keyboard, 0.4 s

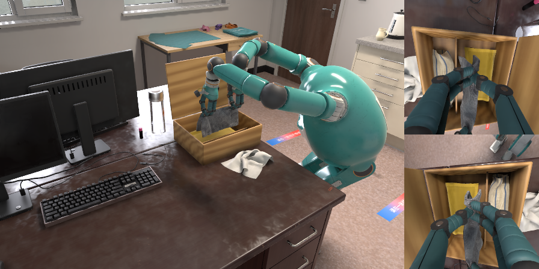R 156 627 1334, -4 98 20, 55 19 -81, 0, tips 0 -5 145, 12 6 147, -12 4 146. L 18 623 1248, -18 98 11, -54 -19 82, 0, tips 0 5 145, 12 -4 146, -12 -5 147. Base. Camera 810, 0 51 86, 100 -1 0

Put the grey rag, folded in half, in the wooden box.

R> a1 f33 w2 i1 L> a2 f34 w3 j1
